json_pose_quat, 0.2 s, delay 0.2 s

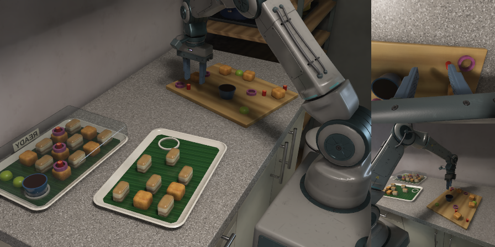R 601 -198 72, -1 -1 -100, 100 -4 -1, 49. Camera -81 850 682, 48 -70 -53, -82 -57 0
{"arm": {"position": [0.601, -0.198, 0.072], "rotation": [0.001, 0.721, 0.693, -0.005], "gripper": 0.049}}

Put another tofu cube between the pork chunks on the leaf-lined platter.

{"arm": {"position": [0.642, -0.273, 0.068], "rotation": [0.001, 0.730, 0.684, -0.006]}}
